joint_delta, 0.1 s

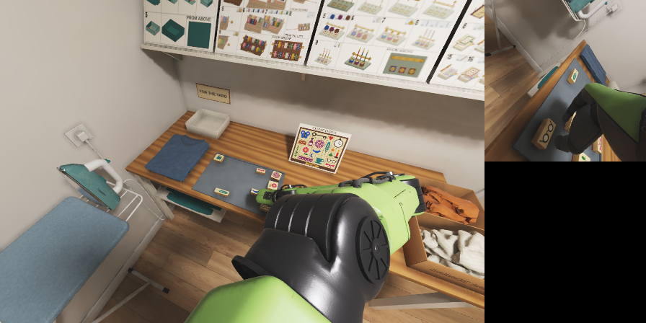R joints -48 56 104 -21 30, 257 -439 79, 4 -34 -94, 96 28 -6, 16, tips 15 25 124, 15 69 125, 6 43 74, -10 40 66. Torso joints 855. Base. Head -52 49. Camera 98 -62 828, 41 -52 -75, -78 -62 0

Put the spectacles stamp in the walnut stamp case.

R504492494505492503t500497500i500503500m500500500r500500500 B500500500 E501500
